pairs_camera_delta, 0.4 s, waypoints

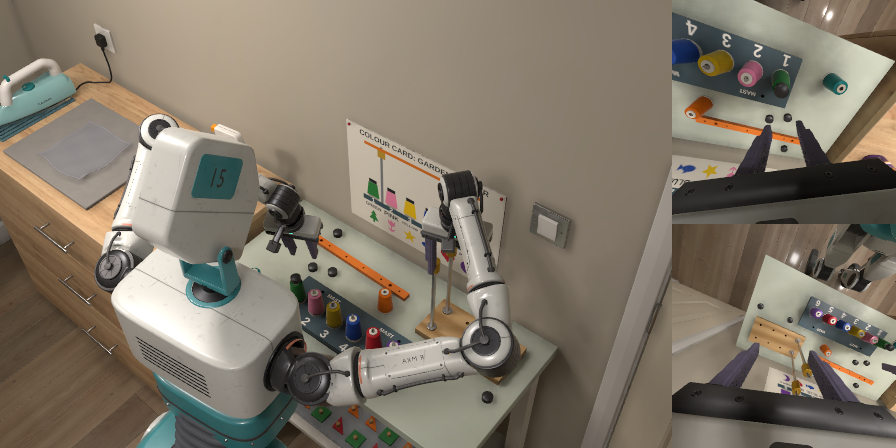R 247 104 1617, 9 65 75, -90 -27 35, 90. L -80 67 1943, 14 45 88, -96 -15 23, 45. Base. Camera 1554, -6 -71 -70

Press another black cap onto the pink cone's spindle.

R: position x=+0 y=+0 z=+0 | L: position x=+61 y=-84 z=+122 rotation rx=-1.5 ry=+7.8 rz=+9.1
